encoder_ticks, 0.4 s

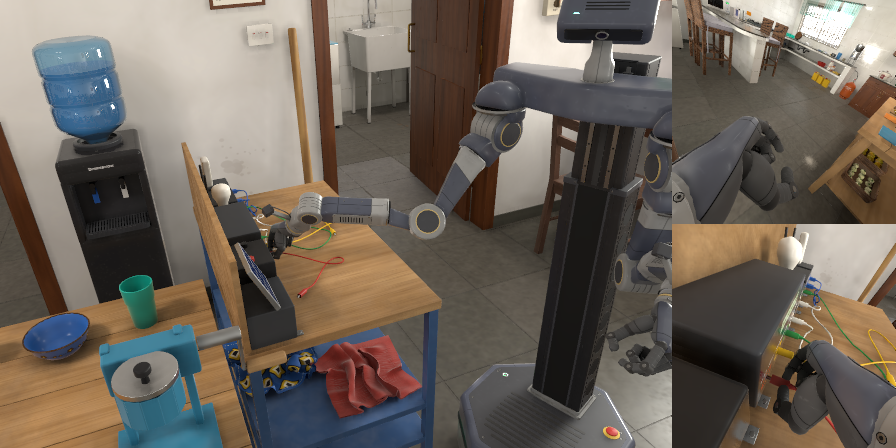R joints 17 51 40 52 -58 -61 80, 537 -633 38, 37 -16 -91, -39 -92 0, 0, tips 17 36 106, 19 57 108, 7 45 63, -10 43 56, -22 42 51. L joints 42 -7 -8 127 35 -68 33, 450 269 152, 58 -58 -57, -71 -70 0, 12, tips 17 -28 107, 18 -67 107, 6 -43 74, -10 -40 66, -22 -40 59. Torso joints 564. Base. Camera 1265 475 815, -59 -66 -46, -73 69 -6
2243,2623,2500,2638,1388,1358,2962,0,17,36,106,19,57,108,7,45,63,-10,43,56,-22,42,51,2529,1973,1953,3493,2441,1276,2424,12,17,-28,107,18,-67,107,6,-43,74,-10,-40,66,-22,-40,59,564,0,0,2048

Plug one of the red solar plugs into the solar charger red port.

2253,2645,2492,2605,1376,1360,2977,0,21,58,91,24,34,91,7,45,63,-10,43,56,-22,42,51,2528,1975,1952,3491,2439,1277,2426,13,17,-28,107,17,-67,107,6,-43,74,-10,-40,66,-21,-40,58,564,0,0,2048
